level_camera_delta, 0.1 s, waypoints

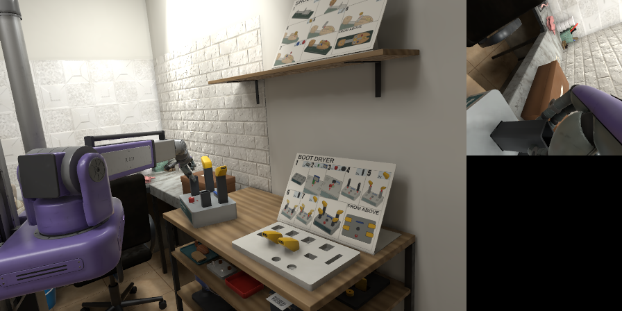R -231 371 1454, 43 88 20, -39 -1 92, 25, tips 15 27 122, 24 67 123, 6 67 123, -8 29 64, -17 31 56. Camera 529, -2 19 98, 100 9 0

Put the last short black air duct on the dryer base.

R500506500500500500485t501515496i499492498m499493497r500500499l500500501
